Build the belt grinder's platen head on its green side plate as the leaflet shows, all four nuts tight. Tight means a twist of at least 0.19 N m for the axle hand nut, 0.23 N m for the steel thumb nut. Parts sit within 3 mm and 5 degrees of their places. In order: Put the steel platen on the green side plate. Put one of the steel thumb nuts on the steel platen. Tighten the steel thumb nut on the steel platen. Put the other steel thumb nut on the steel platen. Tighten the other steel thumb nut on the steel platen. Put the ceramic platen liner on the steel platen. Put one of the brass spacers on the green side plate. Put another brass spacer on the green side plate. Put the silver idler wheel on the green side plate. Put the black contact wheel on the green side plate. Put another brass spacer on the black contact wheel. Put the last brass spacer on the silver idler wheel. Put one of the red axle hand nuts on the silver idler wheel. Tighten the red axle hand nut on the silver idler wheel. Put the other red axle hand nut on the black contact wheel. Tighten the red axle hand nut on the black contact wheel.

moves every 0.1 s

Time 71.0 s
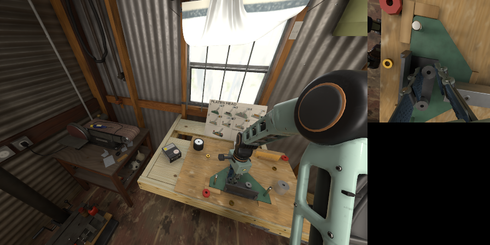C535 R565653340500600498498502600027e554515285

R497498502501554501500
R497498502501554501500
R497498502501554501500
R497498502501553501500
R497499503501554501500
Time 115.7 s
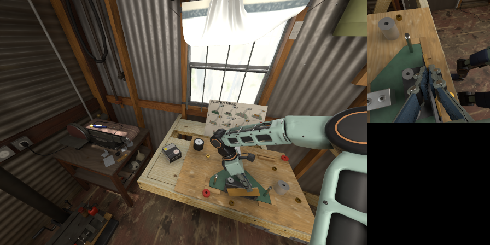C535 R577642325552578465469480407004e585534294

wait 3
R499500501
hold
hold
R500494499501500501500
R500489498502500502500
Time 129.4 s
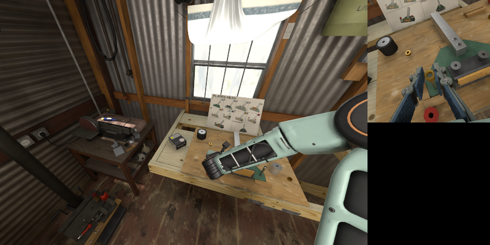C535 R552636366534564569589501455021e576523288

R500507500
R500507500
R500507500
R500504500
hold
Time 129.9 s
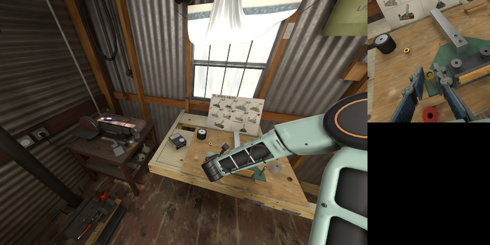C535 R552639366534564569589501455021e576525291

hold
R500510500
R500520500
R501526501
R500528501e508526521
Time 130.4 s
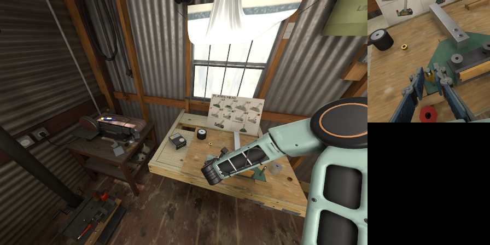C535 R552647366534564569589501455021e577531296

R501528501
R501526501
R501519501
R501513501
R501506501
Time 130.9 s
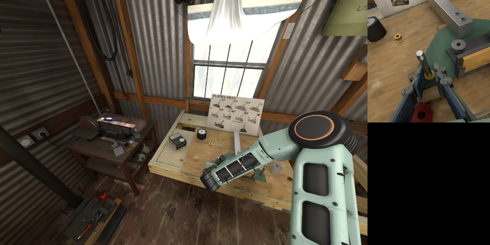C535 R552658366534563569589501455021e579542305

hold
hold
R501503501500500501513
hold
hold
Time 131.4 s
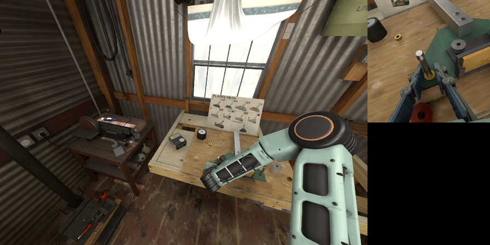C535 R552658366534563570589502455032e580543305

R501503500499500500500
R501503500
hold
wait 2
R500492500
R500479500
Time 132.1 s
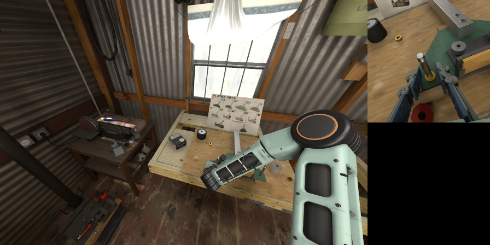C535 R552656366534564569589501455035e579541303

R500463500e497468475
R500455503e496463468
R499462518e494473476
R498476535499500500519e495490492
R498496545498499501500e499509511
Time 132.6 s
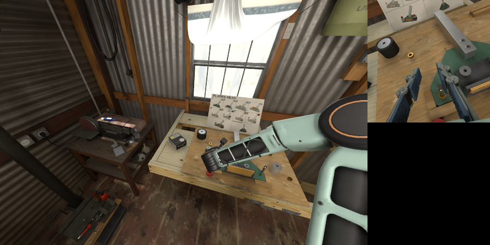C535 R552638377534565569589501455041e577527292

R499510549e501522523
R499517548499499501500e500528526
R498518549e498530526
R498517547500499501500e496530524
R499517545499499501500e495529522
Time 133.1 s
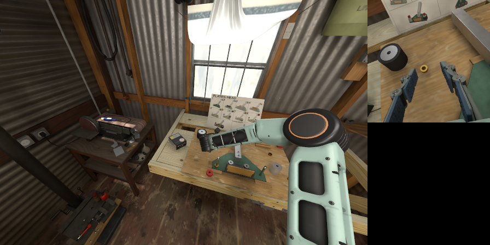C535 R552647403532567567590501456054e576541306

R499514535
R499510524
R499504511
hold
hold
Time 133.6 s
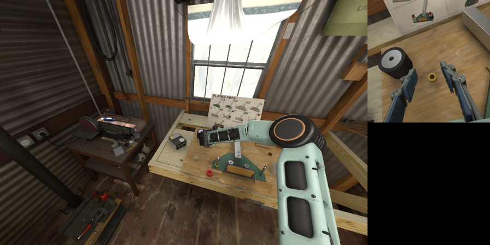C535 R551651412531568567590501457054e573549311

hold
R501507502500500500481
R502514504
R502519504
R501521503
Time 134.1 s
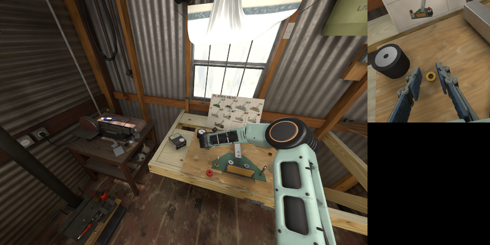C535 R552657413531568567590501457035e573552313

R501518503
R501513502500500499500
R500506500
Re503504501
hold
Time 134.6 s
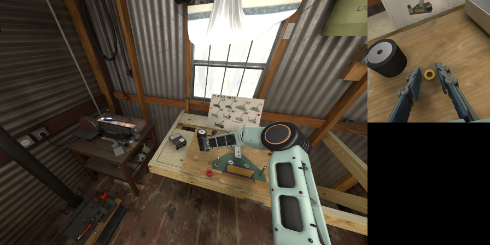C535 R552662414532567567590500456035e573557315

hold
R500502500
R500502500499500500477
hold
hold
hold
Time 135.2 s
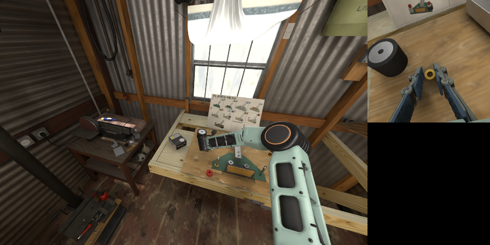C535 R552662414532567567590500457022e573557315

hold
hold
hold
hold
R502490499
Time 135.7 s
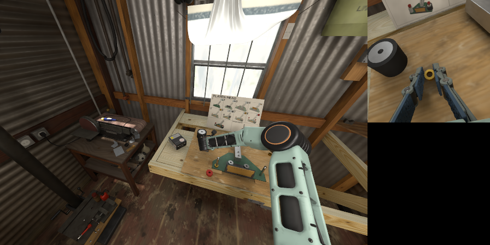C535 R552662414532567567590500457021e573557315

R504478496499500500500
R512468487497498501500
R522468477495495502500
R530476470493494503500e527465464
R534484465492493502500e528470462
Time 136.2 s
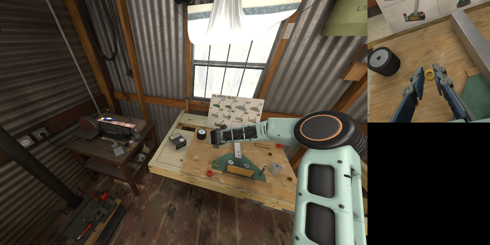C535 R563647403525574563593500463021e581541303

R536488463493493502500
R536489463493493502500
R536489463494493502500
R537488463496493501500
R537488463499493500500e510478458
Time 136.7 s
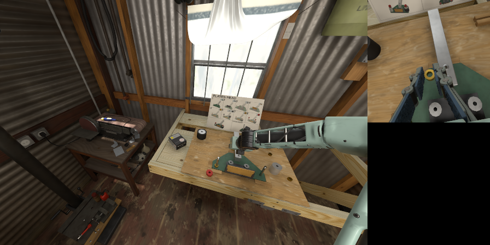C535 R582640383514579559597500476021e590526280

R537488463501493500500e510481457
R538488462502493500500e511485454
R537489462504493500500
R537490462506493499500
R536489462507493499500
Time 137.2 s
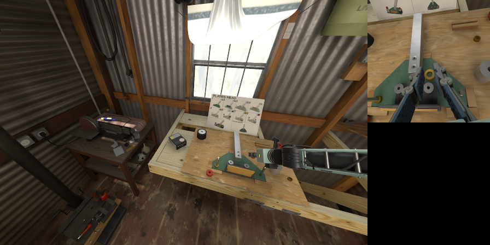C535 R602633362507574567599501489021e598520254

R536491463507493499500
R533495467507493499500
R522506479505496500500
R511515490502498500500
R502512499
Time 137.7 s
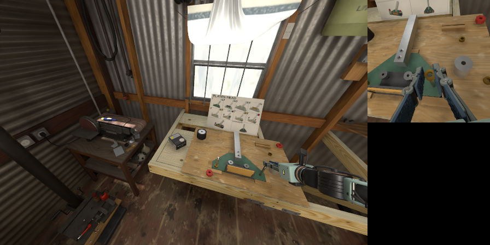C535 R613634350501568574600500498021e611530230

hold
R500500500
hold
hold
hold
R498502501501500501500
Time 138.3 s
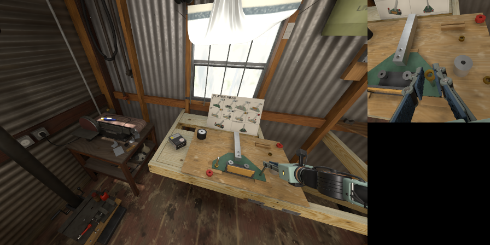C535 R614634350502568573600500498021e612531230

R497504502502500502500
R498506502
R499507500
R500507500
R500506500
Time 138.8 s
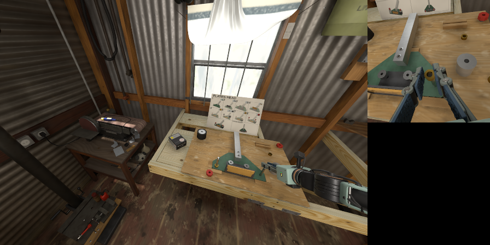C535 R613638351500567575600502498021e616536229

hold
R500501500
hold
hold
R500510500
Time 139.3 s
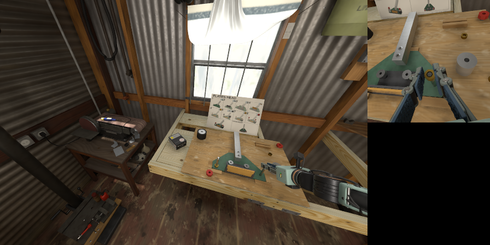C535 R613639351501567575600502498021e617537229

R500520500
R501526500
R501528500e519535497
R501528499e518538496
R501526499e515535496
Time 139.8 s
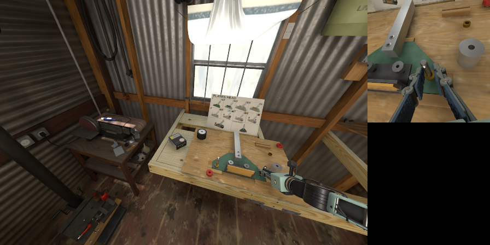C535 R612653351500567575600502498021e626554228

R501520500e510526497
R501513500e506517498
R501506499e502508499
Re501503499
hold
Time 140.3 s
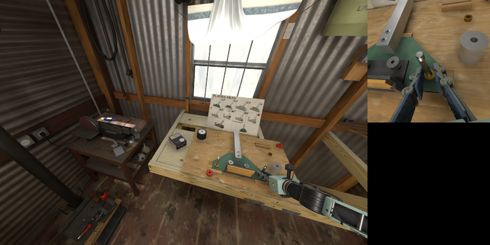C535 R612657351500566575600502498021e630563227

hold
R501503499499500500514
hold
hold
hold
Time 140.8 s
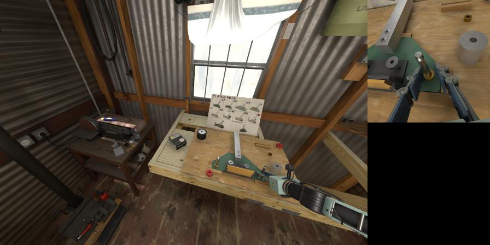C535 R613657351500566575600502498034e630563227

hold
hold
R500490500499501500500
R501476500499502500500
R505461503500507500500
R511454504500513501540
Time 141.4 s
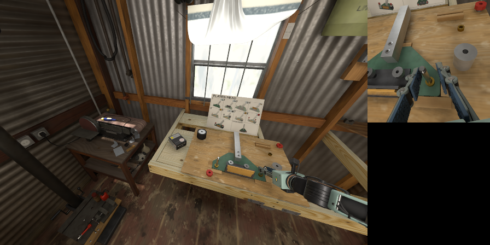C535 R615645351506567574599502490035e626553227

R514457505499516501540
R517465506499518500540
R520476507499519500540
R519488507499519501500
R519498507500519501500
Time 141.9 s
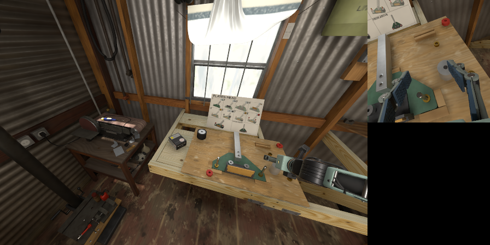C535 R625632354530569566590503456084e618539233

R519507506500518500500
R519515506500518500500e510519527
R517520506499518500500e511521529
R513517505499515500500
R509512503500510500500
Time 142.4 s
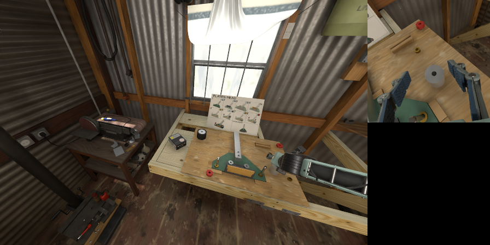C535 R633640357548570553572503431084e623547246

R505506501500505500500
hold
hold
hold
R503508501500500500480
R506515503499500500500
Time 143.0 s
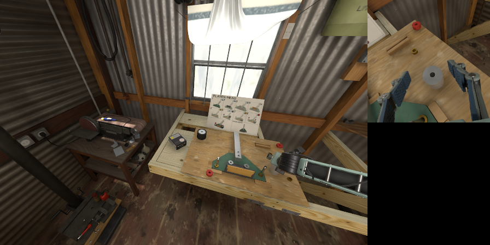C535 R635642357550570552570503429082e624549249

R505519504
R504519502e506516505
R503517501e507517502
R501515500
R500508500
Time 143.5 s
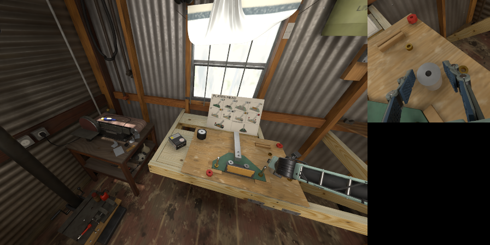C535 R637652359550570551570502429064e627557252

hold
hold
R500500500500500500474
hold
hold
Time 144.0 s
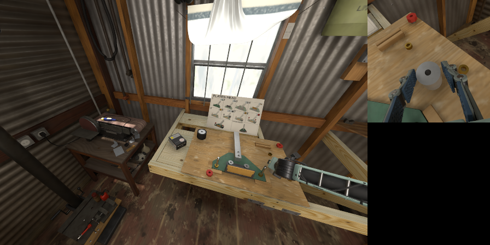C535 R637653358550570551570502429052e627557252

hold
hold
hold
hold
hold
R497490501500499500500
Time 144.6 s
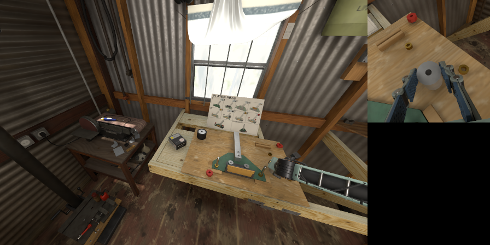C535 R637653359550570551570502429048e627557252

R492479504501497500500
R479474511503492498500e495487496
R466475516506487496500e498494496
R460476519507485496500e499497498
R459477519507484496500e499498499
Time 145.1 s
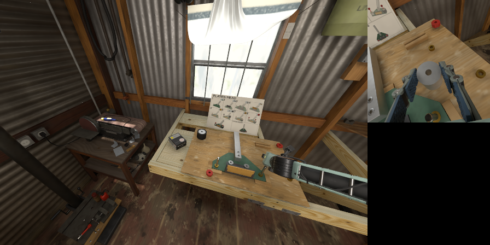C535 R624640365542564564582504442048e625552250

R458478519506484496500e498497501
R456479517505484497500e498496501
R454480512503483497500e496493501
R452480508502483498500
R450483504500483499500
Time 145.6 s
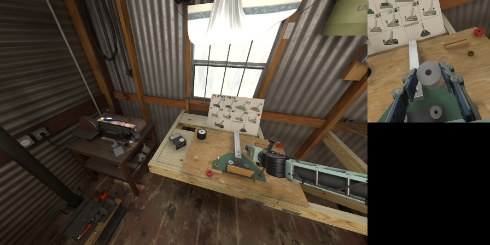C535 R599629373523556579596502471048e622548251

R450485500498484499500
R449487495496484500500
R449489491494485500500e478469502
R449489490493485500500e473466503
R450490489493485500500
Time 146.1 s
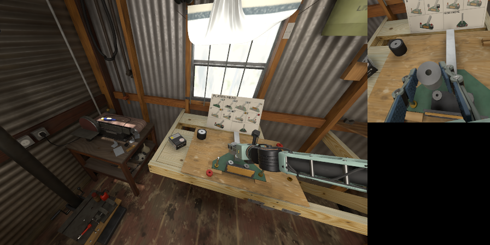C535 R571622371500563578600500500048e611532253

R451493489493485501500
R455497490493487501500
R470507494496492500500
R488514498498497500500
R499511499
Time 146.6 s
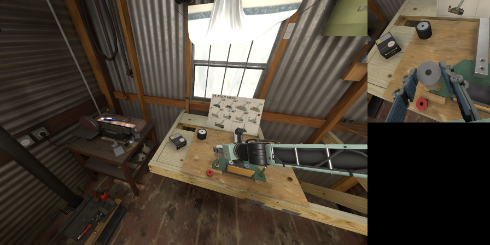C535 R552623367486570570598501518048e601523257

hold
R500500499
hold
R501501500
R502504499
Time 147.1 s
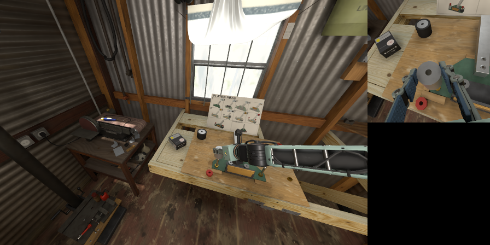C535 R552625367485570569598502519048e601524258

R502508498501500500500
R501509498
R501508499
R500507500
R500507500
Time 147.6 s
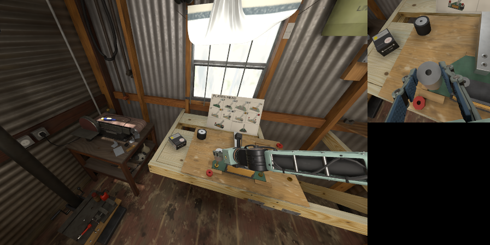C535 R553629366485570570598502519048e607530260

hold
hold
hold
R500508500
R500517500
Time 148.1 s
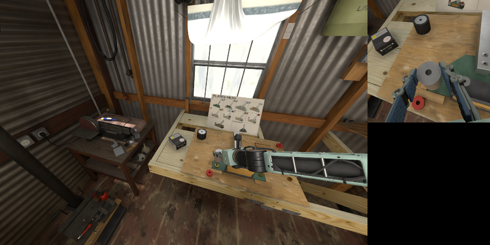C535 R553632366485570570598502519048e609533262

R501522500
R501524500
R501524500e516530510
R502521500
R502515500
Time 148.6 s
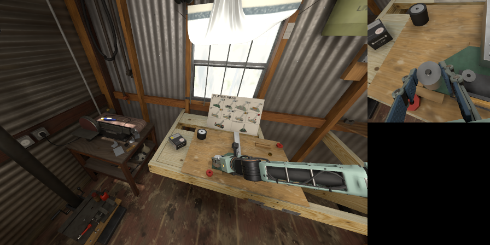C535 R552645366485570570598502519048e618548267

R502510500
hold
hold
R501502500500500499516
hold
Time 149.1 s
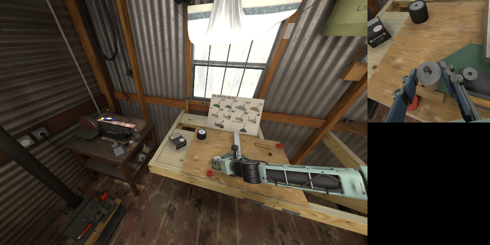C535 R553647366485569570598502519049e619551268

hold
R500500500
hold
hold
R500489501
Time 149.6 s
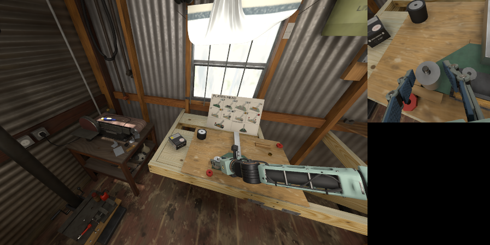C535 R553647366485569570598502519064e619551268

R499478504499501500500
R495476517497502500500
R491479533496504500540
R488488544496506500540e465481535
R487496549496506500540e468496541
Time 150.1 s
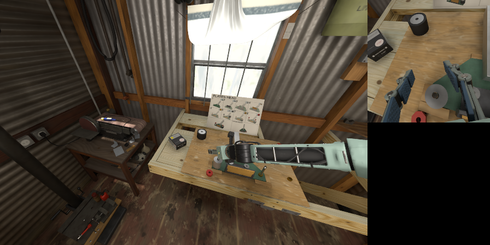C535 R550638379489573567599502513072e605536276

R488501550497506500538e473507541
R489503549499506500500e478515539
R489503549503507500500e482522537
R489504551506507500500e484527535
R489504550509507499500e486531533
